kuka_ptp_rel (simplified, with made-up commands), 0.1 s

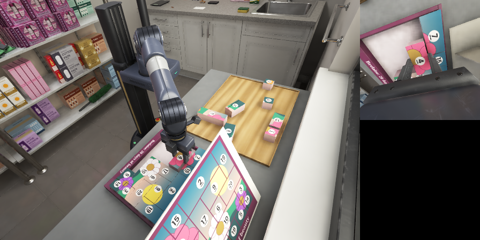R joints 41 74 26 0 80 -128, 566 -437 68, 0 0 -100, 100 -5 0, 42. Torso joints 556. Base. Camera 845 -746 653, -46 56 -69, 83 56 -10

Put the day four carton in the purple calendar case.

PTP_REL {A1 -0.01, A2 0.27, A3 -0.04, A4 0.00, A5 -0.22, A6 0.01}
GRIP(32.5)
